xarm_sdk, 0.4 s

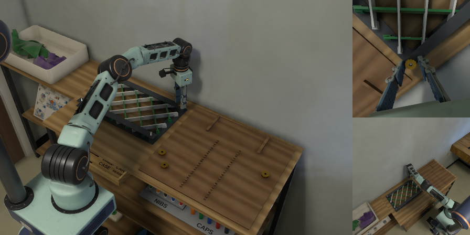R 705 38 60, -1 0 -100, 48 88 0, 38. Base. Camera -387 -668 1147, 61 41 -67, 55 -83 0
arm.set_servo_cartesian([705.1, 37.6, 59.8, -179.9, -0.4, 151.3])
arm.set_gripper_position(233)
base.move(0.0, 0.0, 0.0)

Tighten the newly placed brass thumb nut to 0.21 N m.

arm.set_servo_cartesian([705.7, 36.4, 60.3, -180.0, -0.3, 202.1])
base.move(0.0, 0.1, 0.0)
